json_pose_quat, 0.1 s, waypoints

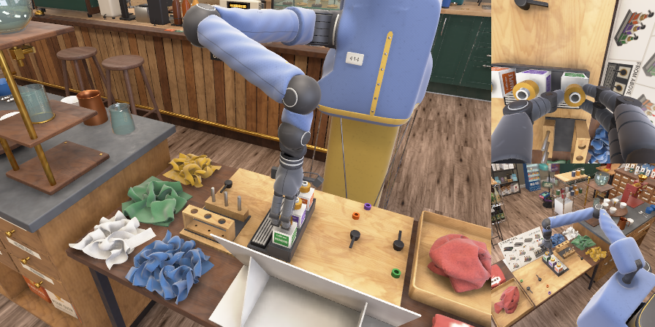R 804 -62 142, 3 -1 -100, 100 5 3, 28, tips 0 -26 176, 15 26 178, -15 24 177. Base. Camera 1486 165 803, -74 -38 -56, -45 89 -1
{"arm": {"position": [0.804, -0.062, 0.142], "rotation": [0.015, 0.691, 0.723, 0.008], "gripper": 0.028, "thumb": [0.000, -0.026, 0.176], "index": [0.015, 0.026, 0.178], "middle": [-0.015, 0.024, 0.177]}, "base": [0.000, 0.000, 0.000]}

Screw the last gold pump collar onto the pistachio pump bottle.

{"arm": {"position": [0.804, -0.060, 0.142], "rotation": [0.010, 0.587, 0.809, 0.011], "gripper": 0.035, "thumb": [0.000, -0.030, 0.176], "index": [0.015, 0.030, 0.178], "middle": [-0.015, 0.028, 0.178]}, "base": [0.000, 0.000, -0.001]}
